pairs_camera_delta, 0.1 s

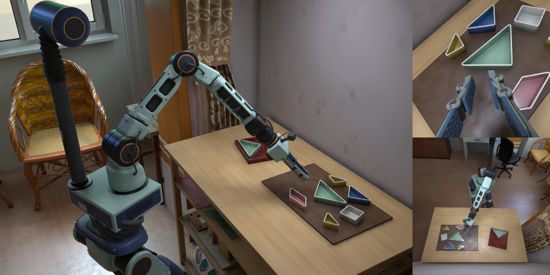R 378 142 1641, 69 68 26, -14 47 -87, 26. Base. Camera 1009, -5 -88 -47

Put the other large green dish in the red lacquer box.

position x=+22 y=+21 z=-36 rotation rx=+0.1 ry=+8.0 rz=+4.3 | base forward=+0 left=+0 turn_left=+0.0
